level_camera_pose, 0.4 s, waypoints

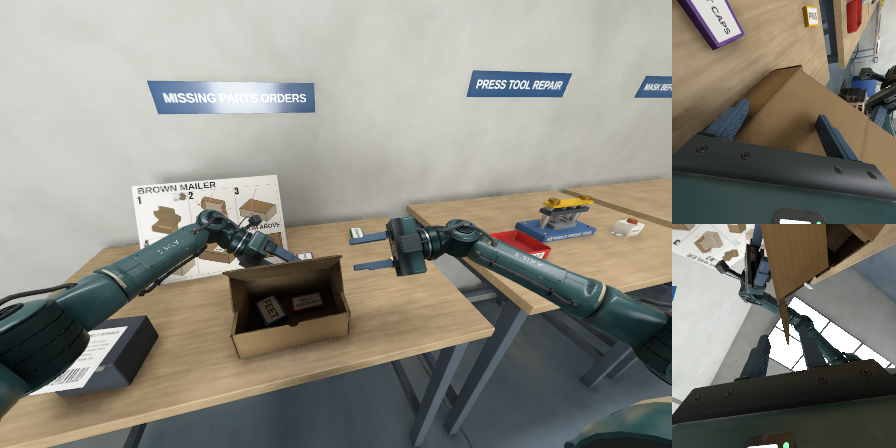R 43 268 361, -99 11 -11, 15 71 -68, 40. L -121 378 450, 80 60 2, 55 -70 -45, 93. Base. Camera 489, 0 48 88, 100 0 0
R511567340401511489515571432040 L470595363580560502555430455093 B500500500

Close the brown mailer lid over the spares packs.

R497567336401512488517570431040
